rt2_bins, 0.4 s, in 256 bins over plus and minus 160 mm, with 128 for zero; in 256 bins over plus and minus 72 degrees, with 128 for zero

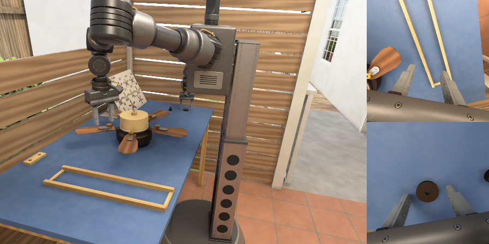R 170 -664 784, 0 0 -100, 98 20 0, 68. L 425 349 1066, 0 0 -100, 65 76 0, 48. Base. Camera 80 1183 1436, 5 -92 -39, -100 -8 6

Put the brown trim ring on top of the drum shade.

0 128 128 123 128 128 128 181 128 128 128 128 128 128 143 128 128 128
